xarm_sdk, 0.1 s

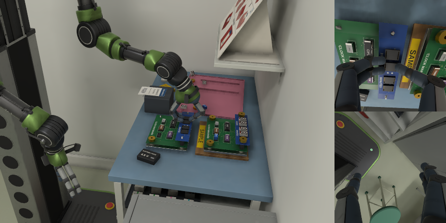R 146 -205 723, 26 -13 -96, 70 -65 28, 126, tips 0 -75 146, 12 74 147, -12 74 147. L 525 67 855, 1 1 -100, 100 -1 1, 18, tips 0 18 129, 12 -17 131, -12 -17 131. Base. Camera 601 -958 1503, -13 85 -51, 99 16 2
right.set_servo_cartesian([146.4, -205.1, 722.6, 163.8, -4.3, 48.4])
right.set_gripper_position(850)
right.move_thumb(0.0, -74.9, 145.6)
right.move_index(11.5, 73.7, 146.7)
right.move_middle(-11.5, 73.7, 146.7)
left.set_servo_cartesian([524.6, 66.5, 854.7, 179.5, -0.4, 89.4])
left.set_gripper_position(119)
left.move_thumb(0.0, 17.5, 128.7)
left.move_index(11.5, -17.2, 131.0)
left.move_middle(-11.5, -17.3, 130.7)
base.move(0.0, 0.0, 0.0)

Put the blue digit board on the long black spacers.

right.set_servo_cartesian([146.6, -205.1, 722.6, 163.8, -4.3, 48.4])
right.move_index(11.5, 73.6, 146.7)
right.move_middle(-11.5, 73.6, 146.7)
left.set_servo_cartesian([524.4, 66.9, 854.7, 179.5, -0.4, 89.4])
left.set_gripper_position(107)
left.move_thumb(0.0, 18.1, 128.7)
left.move_middle(-11.5, -17.8, 130.7)
